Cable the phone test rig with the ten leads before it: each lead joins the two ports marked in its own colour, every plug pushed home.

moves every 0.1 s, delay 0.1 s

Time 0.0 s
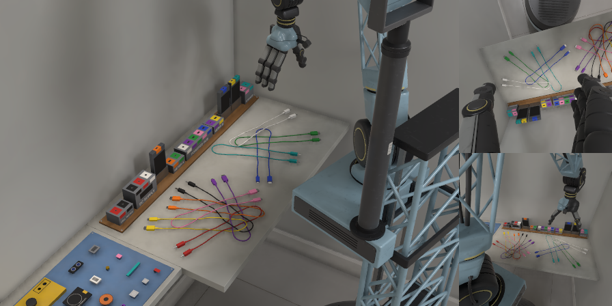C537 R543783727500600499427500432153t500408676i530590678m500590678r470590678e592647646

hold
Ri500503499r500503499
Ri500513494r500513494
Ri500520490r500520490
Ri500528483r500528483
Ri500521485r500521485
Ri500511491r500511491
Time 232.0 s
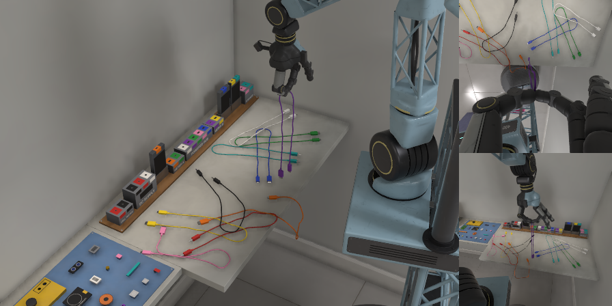C537 R542767673508599506550491586000t500489658i530608670m500507661r470594676e608639597

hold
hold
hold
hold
R498506498
R496513497
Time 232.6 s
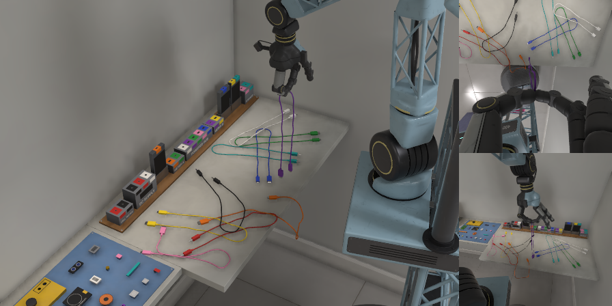C537 R542767673508599506550491586000t500489658i530608670m500507661r470595676e608639598

R496522497
R499528499
R504531505
R508529513
R512525519
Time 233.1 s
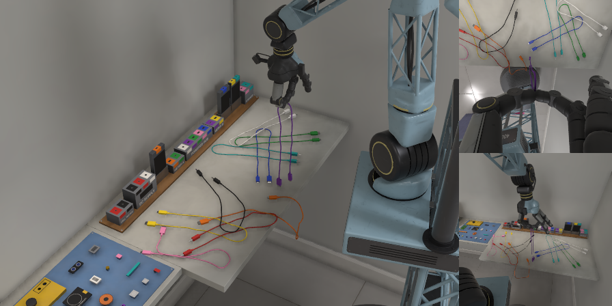C537 R542780674508599506550491586000t500489658i530608670m500507661r470594676e603640607

R515521523e497504524
R516519523
R516519524
R516520524
R516520523
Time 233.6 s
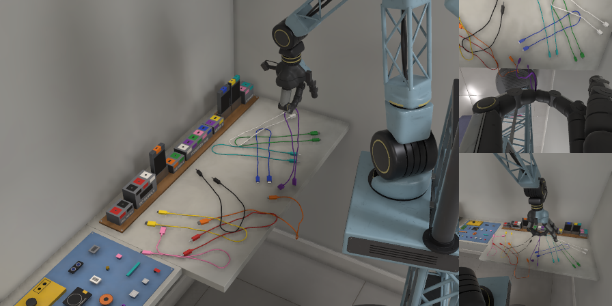C537 R550791686508600506550491586000t500489658i530608670m500507661r470594676e601643620

R516520523
R515520523
R515520523
R516520522
R516521522
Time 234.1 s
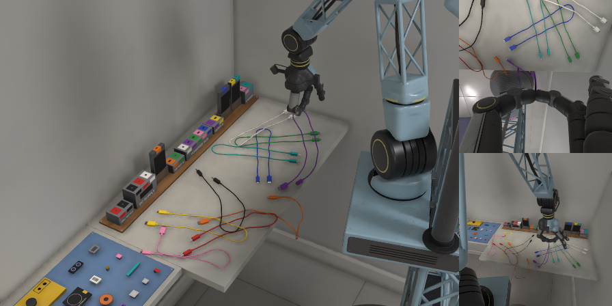C537 R558802698508600506550491586000t500489658i530608670m500507661r470594676e600647633

R515522522
R515522522e501511527
R515522521e502512527
R515522521
R515522521
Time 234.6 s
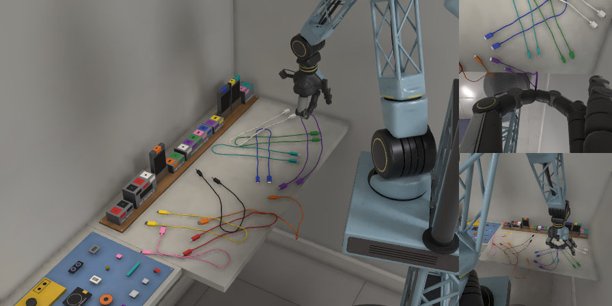C537 R566814709508600506550491586000t500489658i530608670m500507661r470594676e600653648

R514523521
R515523520
R514524520
R514524520
R514525519
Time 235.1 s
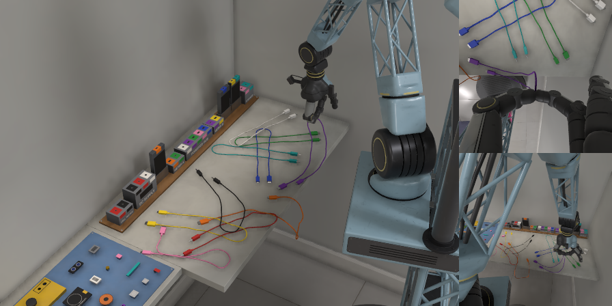C537 R573827720508600506550491586000t500489658i530608670m500507661r470594676e599661662

R513525519
R513525519e504518525
R513526518
R513526518
R512527517
